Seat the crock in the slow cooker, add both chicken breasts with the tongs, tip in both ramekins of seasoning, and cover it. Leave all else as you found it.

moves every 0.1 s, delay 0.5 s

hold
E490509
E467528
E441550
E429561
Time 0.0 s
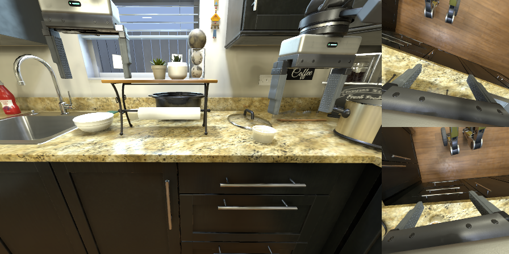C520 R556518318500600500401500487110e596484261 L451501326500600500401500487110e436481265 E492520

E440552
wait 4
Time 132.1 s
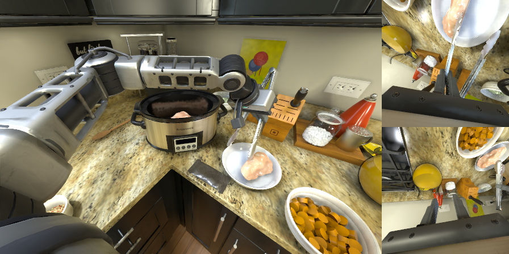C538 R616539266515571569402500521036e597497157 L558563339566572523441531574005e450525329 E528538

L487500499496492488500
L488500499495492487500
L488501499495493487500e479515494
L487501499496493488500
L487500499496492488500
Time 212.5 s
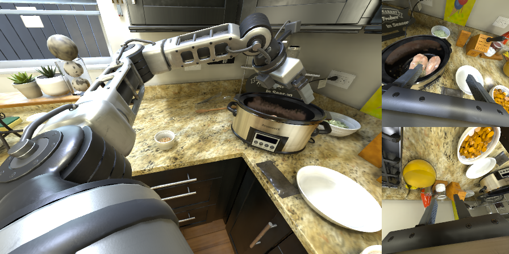C536 R622540215542571557419500559040e581546126 L574539345574564519524500403106e464520344 E552536

R499499498
hold
hold
hold
hold
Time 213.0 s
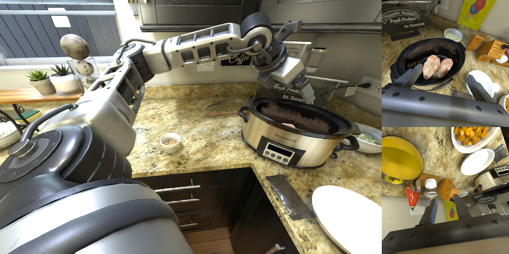C536 R622540215542571557419500559040e584546128 L574539345574564519524500403106e464520345 E552536

L498501501
L486505505
L471510510
L456515516
L447519519500501500500
L443521519
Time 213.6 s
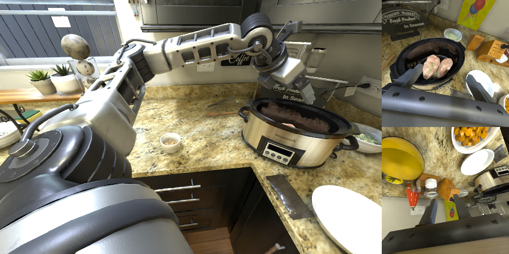C536 R622540215542571557419500559040e584546129 L575539345574564519524500403106e464520345 E552536

L443521518
L443523517
L443524515500499500500
L443526512500497500500
L443527509500497501500e459514460
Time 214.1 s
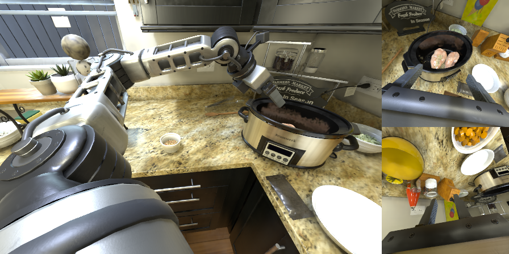C536 R622540215542571557419500559040e584546129 L557545351574564518524500403106e446526343 E552536

L443529506500496501500e461515456
L444530503499495500500e467513454
L445532500499494500500e470510451
L446533498500494500500e474509449
L446533496500493501500e480511449
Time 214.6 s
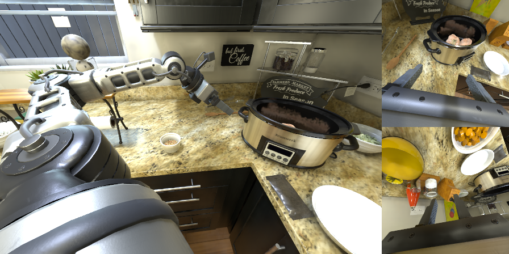C536 R622540215542571557419500559040e584546129 L526558359574564520526500403106e417535327 E552536

L449531496500493501500
L459525496500495500500
L471518498500496500500
L485510499
hold
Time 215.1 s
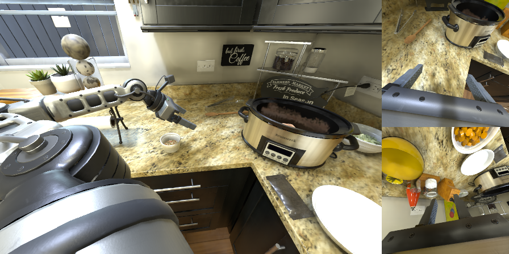C536 R622540215542571557419500559040e584546129 L496574361572564526535500406106e400541301 E552536

hold
hold
L503510502
L506520504500500501500e503504511
L508527505e503506512
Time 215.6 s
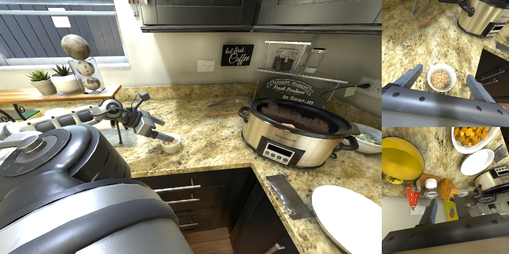C536 R622540215542571557419500559040e584547129 L477586359570564533543500410106e395545283 E552536

L508528505e504506513
L506524503
L504519503
L504515502
L503513501
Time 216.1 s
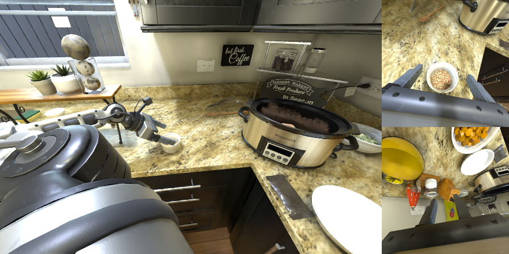C536 R622540215542571557419500559040e584546129 L479592360569564533543500410106e396546286 E552536

L502507500
L501502500
hold
L500500500499500500466
hold
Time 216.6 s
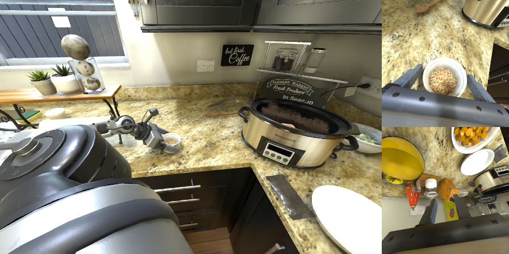C536 R622540215542571557419500559040e584547129 L481603361569564533543500410106e397548291 E552536

hold
hold
hold
hold
L500484500
L502468501501501500500e498495496
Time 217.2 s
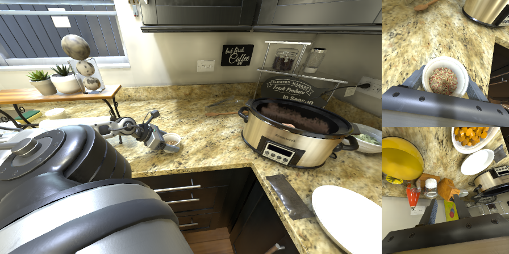C536 R622540215542571557419500559040e584547129 L482604362569565532543500410085e398548292 E552536

L511455501501502500500e500493503
L523450503501504499500e503492515
L536453505501506499500e509489531
L546458506500507498500e515491541
L550461506500507498500e519492544
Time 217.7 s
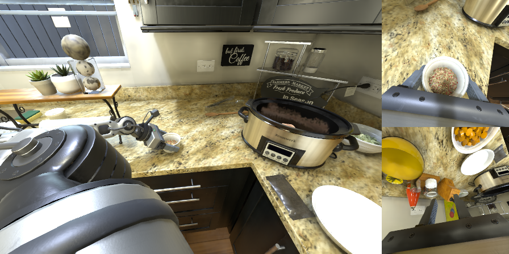C536 R622540215542571557419500559040e584547129 L482602362569565532543500410085e397548292 E552536

L551462506500506497500e525491545
L553466504499505496500e529489544
L556469502499504495500e533488542
L558473500498503494500
L559475499497501493500
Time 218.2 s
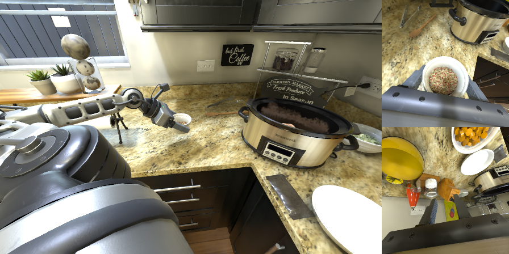C536 R622540215542571557419500559040e584546129 L496578363572564527535500406085e401543303 E552536

L560480497495499492500
L560483495494498491500
L560485493492498491500
L560487492490498492500
L559489489488497492500
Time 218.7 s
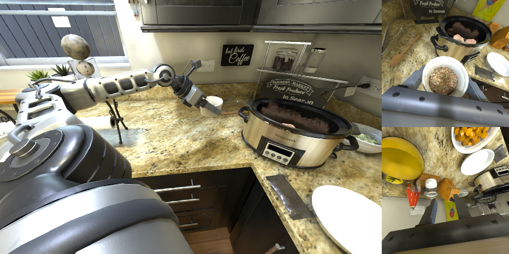C536 R622540215542571557420500559040e584547129 L526560365579559519526496404085e417537326 E552536

L557491487486497492500
L556493486484497493500e549491510
L555494485483497494500
L555493485482497493500
L554494485481497493500
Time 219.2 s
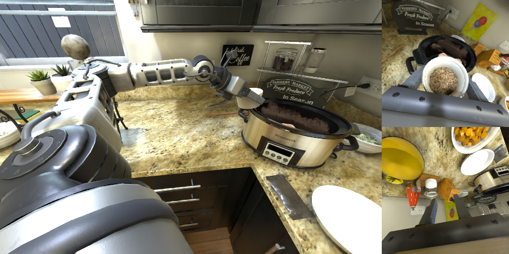C536 R622540215542571557420500559040e584547129 L559551362586549513527479406085e441529341 E552536

L547494489477496494500
L538495493472496494500
L524495500468495495500
L513496505466495496500
L507495507465495497500
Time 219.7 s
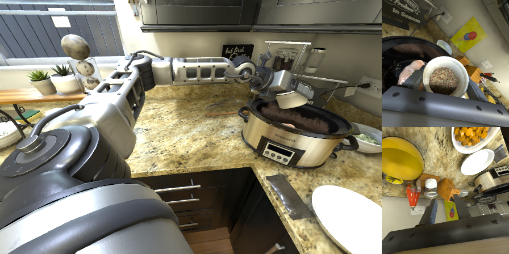C536 R622540215542571557420500559040e584547129 L590547354591540504527449418085e467526346 E552536

L505496506466495498500
L502495507467495500500
L500496508467495501500
L499495508467495502500
L499497507468495502500
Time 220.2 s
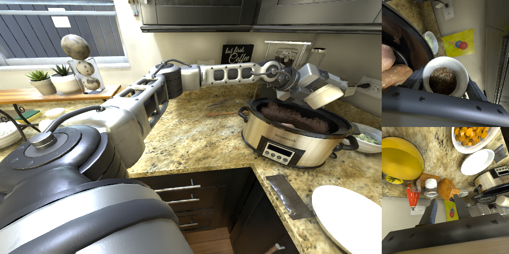C536 R622540215542571557420500559040e584546129 L607544351595531492525412459085e484532345 E552536

L498497505471496502500
L497498504473496503500
L496497504474496504500
L496498503474497504500
L496498503474497504500
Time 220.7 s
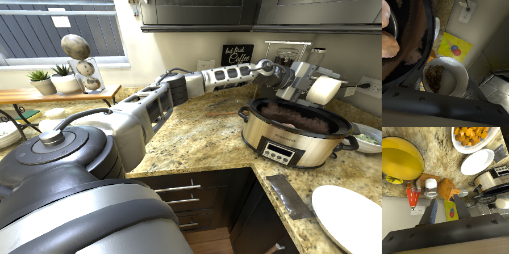C536 R622540215542571557419500559040e584547129 L609542354596523484527406521085e487536344 E552536

L496499503474496504500
L496498503475496504500
L497498503477497504500
L498499503482498503500
L498499501488498502500
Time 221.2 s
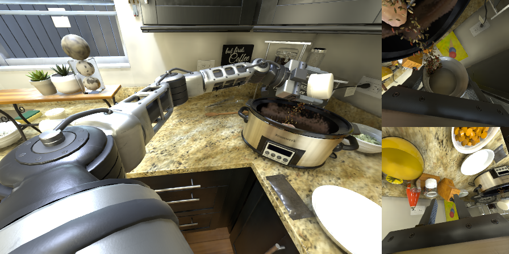C536 R622540215542571557419500559040e584547129 L607540357596520480528431567085e487537344 E552536

L499500500494499501500
L499499500498500500500
hold
hold
hold
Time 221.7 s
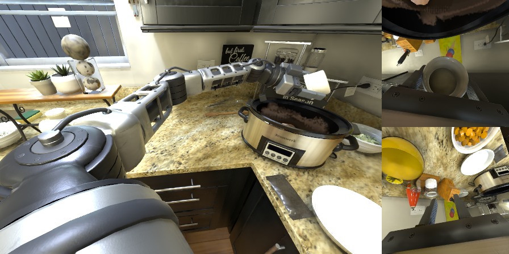C536 R622540215542571557419500559040e584547129 L605540358596518478527469591085e486536344 E552536

hold
hold
hold
hold
hold
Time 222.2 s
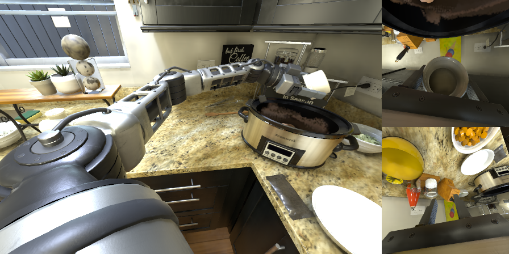C536 R622540215542571557419500559040e584547129 L605540358596517477527474593085e486536344 E552536

hold
hold
hold
hold
L501500499506501499500
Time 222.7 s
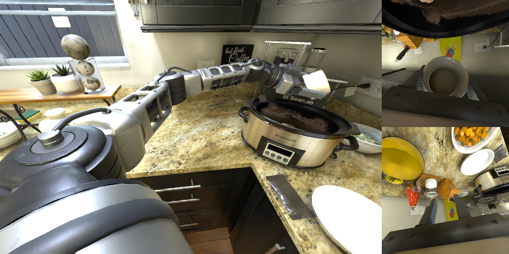C536 R622540215542571557419500559040e584547129 L605540358596517477527474593085e486536344 E552536

L502500498513502498500
L504501497521503496500
L505502496527504495500
L505502495533504495500
L505501495538505494500
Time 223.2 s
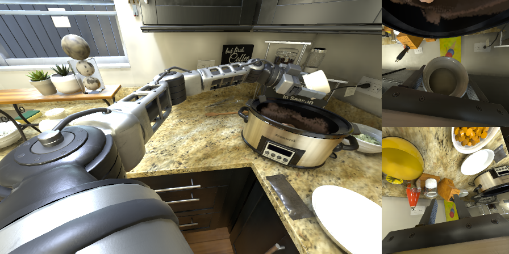C536 R622540215542571557419500559040e584547129 L605540358596517477527474593085e486536344 E552536

L505501494540506494500
L504503494541506495500
L503503492541505496500
L499504492541505497500
L489505494540506499500
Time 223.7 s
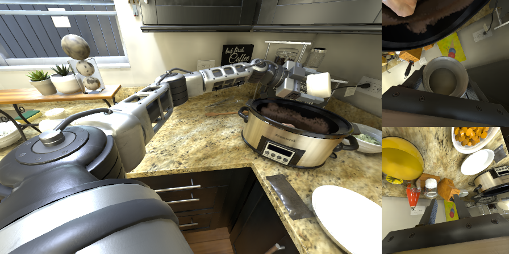C536 R622540215542571557419500559040e584547129 L607541357596520480528437572085e487536344 E552536

L476506499540507502500
L458506506540507505500
L443506511539507507500
L436506514539507508500
L436507515539507509500
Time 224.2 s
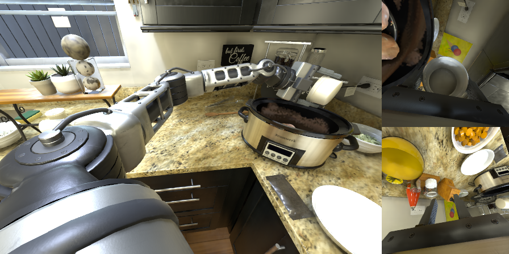C536 R622540215542571557419500559040e584547129 L609542353596525487526403504085e486536344 E552536

L436507514538507510500
L436508513535507509500
L436511511527506509500
L437514509518504509500
L437517507511503509500
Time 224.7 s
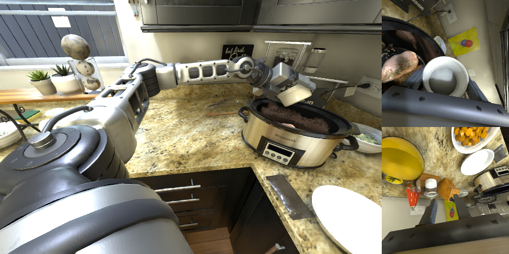C536 R622540215542571557419500559040e584547129 L589545356593538497529426440085e464530346 E552536

L437519506507502509500
L438522504505501509500e457508468
Re500499500 L439525502504499508500e460510465
L440528500502498506500e462511461
L442531499501497505500
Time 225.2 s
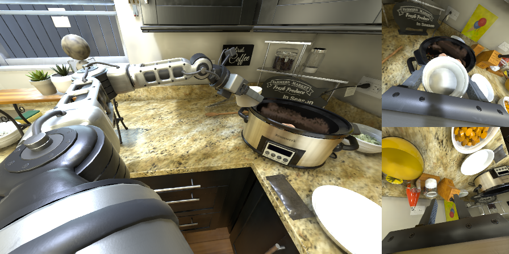C536 R622540215542571557419500559040e584547129 L551551363585550515527483405085e434532338 E552536

L444536497500495504500
L447537495500493503500
L448538494500493503500e478506456
L451539493499493502500e483507459
L461541495499494501500e489507469
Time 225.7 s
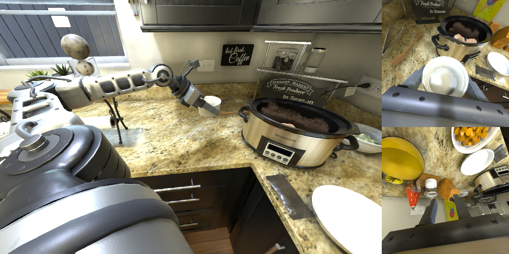C536 R622540215542571557419500559040e584546129 L518563365577560521528498404085e411537321 E552536

L472542496500495501500e494508479
L486538498e499508493
L495533499e502507503
L499524500e503506506
L500515500500500501521e502505504
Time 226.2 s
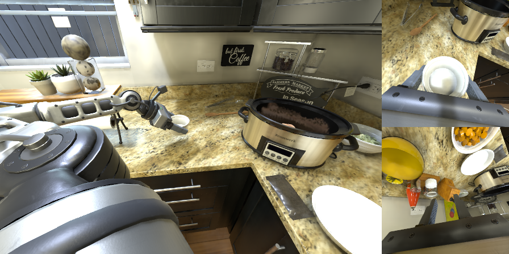C536 R622540215542571557419500559040e584546129 L489583363571564529538500408085e398540297 E552536

L500507500e501502502
Le500499501
hold
hold
hold
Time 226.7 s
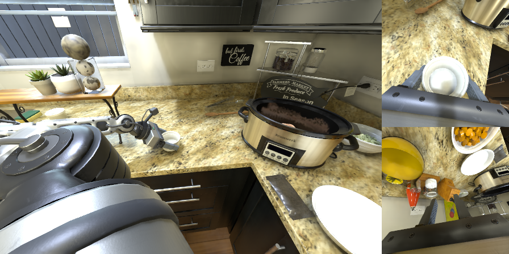C536 R622540215542571557419500559040e584546129 L482601361569564532542500409085e397544293 E552536

L499488499
L497475499
L495466498
L495464498502502503466e497493490
L497473498505507509500
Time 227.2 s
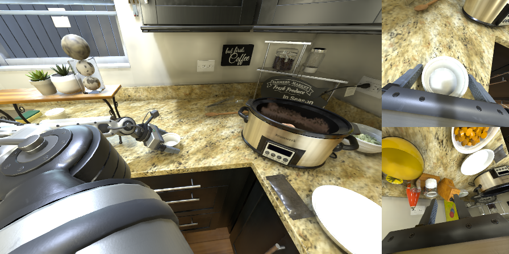C536 R622540215542571557419500559040e584546129 L482604361569565533542500409106e397544294 E552536

L500486499508511515460
L501494500509511516476
L501496501508510514476
L500497501506507511500
L500498500504505508500
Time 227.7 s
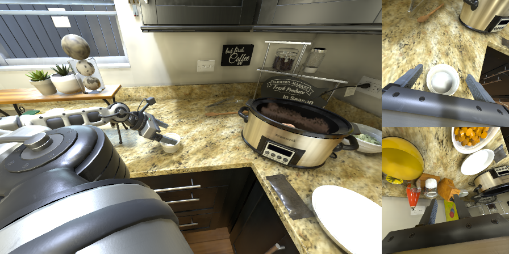C536 R622540215542571557419500559040e584546129 L480589361567566532540504409089e396540290 E552536

hold
L500500500
L499501500500500500500
hold
L500500500 B499500501
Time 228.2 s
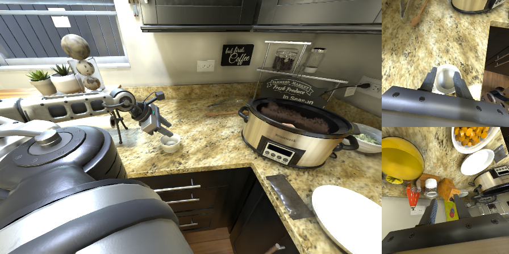C536 R622540215542571557420500559040e584546129 L480586361555578532521524405040e397534295 E552536

B492500507
B479500520
B463499534
R497498499 L496499499 B451498545
B444497551
R500500500 B442497554
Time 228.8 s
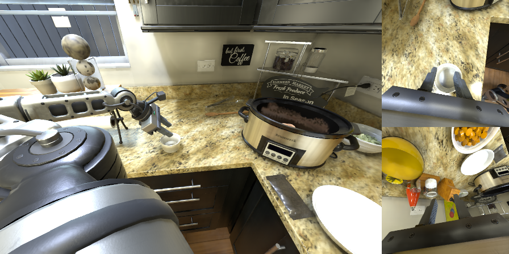C536 R622540215542571557419500559040e584546129 L479586361553578532519526405040e397533296 E552536

B443497553
R500500500 B450498547
B460499537
B474499525
B489499511
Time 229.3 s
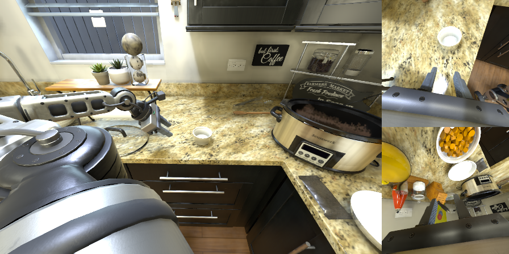C536 R622540215542571557419500559040e585546129 L479586361553578532519526405040e401533299 E552536

R502501500 L503501501
L503501501
hold
hold
hold
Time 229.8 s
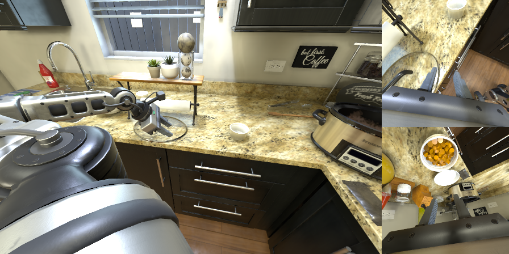C536 R622540215542571557420500559040e585546129 L480586361554578532519526405040e398533296 E552536

hold
L494499508502502504500
L487499517504505508500
L481499526506509511500
L476498533508511514500
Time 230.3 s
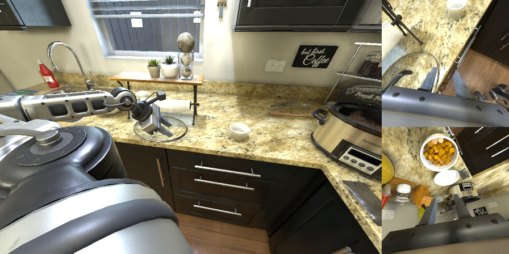C536 R622540215542571557419500559040e584546129 L480586361554578532519526405040e397533296 E552536

L472497538509511517500e507498517
L471497539510511517500e507500516
L473496537509511516500e507500515
L476496533508510515500
L482498525506508512500
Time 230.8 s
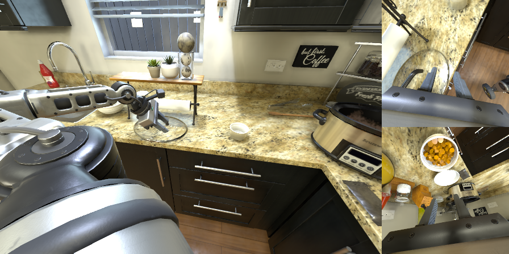C536 R622540215542571557419500559040e584546129 L473586369546582533506534406040e398532299 E552536

L487499517505505508500
L493499509
hold
L500500500500500500500
hold
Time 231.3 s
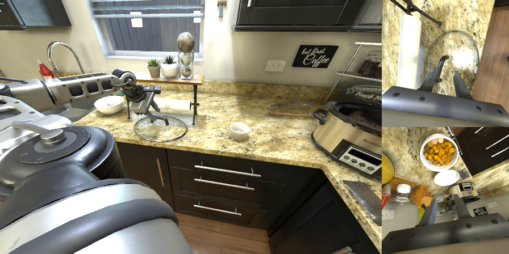C536 R622540215542571557419500559040e584546129 L459584388528588539476546414040e402531307 E552536

L501502500
L503510504
L505518508
L507522510
L506521509500499500500
L505517508
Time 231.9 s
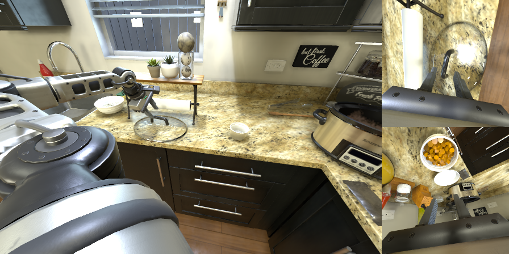C536 R622540215542571557419500559040e584546129 L457584392525588541471547417040e403531309 E552536

L504512506
L502507503
hold
hold
L499500500500500500460
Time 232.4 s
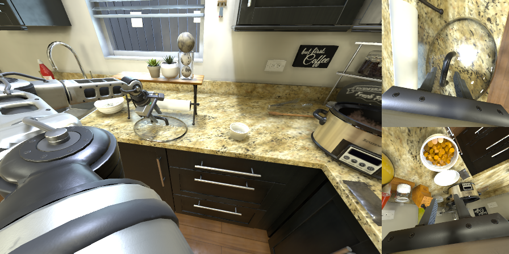C536 R622540215542571557419500559040e584546129 L460593396525588540471547416040e406531314 E552536

hold
L500500500
hold
hold
hold
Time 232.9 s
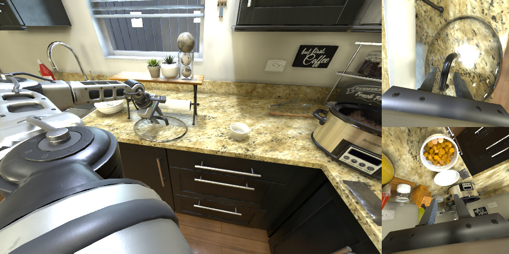C536 R622540215542571557419500559040e584546129 L460596397525588541471547416038e408531316 E552536

L499494492500500501500
L498488484e490501486
L500484473
L503486464
L510485457
L520482455
L531480458e495499490
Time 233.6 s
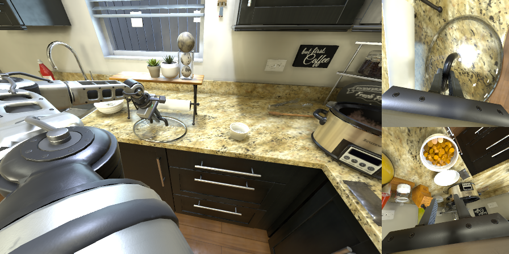C536 R622540215542571557419500559040e584546128 L460595395524588540471546416015e407531315 E552536

L539481462e502502503
L550480471e510504521
L557481479
L562479486
L562481488
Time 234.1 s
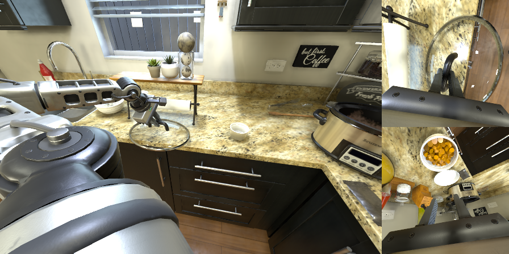C536 R622540215542571557420500559040e584546129 L466587374524588541471546416015e401529304 E552536

L562479489
L561477490501502499500
L561474491
L560472491500502499500
L559471492500502499500
